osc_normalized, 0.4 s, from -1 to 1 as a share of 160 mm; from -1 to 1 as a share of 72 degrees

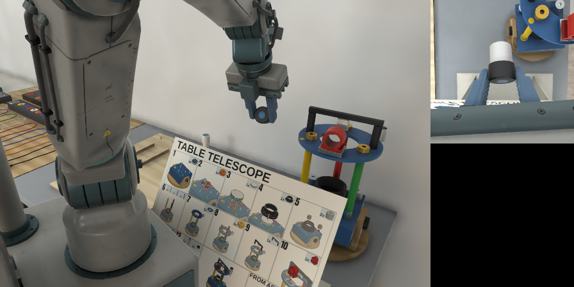R 410 -33 356, 39 12 -91, 33 -94 2, 35. Base. Camera -87 -481 619, 56 69 -45, 78 -63 1

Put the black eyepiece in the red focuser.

[0.133, -0.541, -0.113, 0.058, -0.190, 0.005, 0.52, 0.000, 0.000, 0.000]
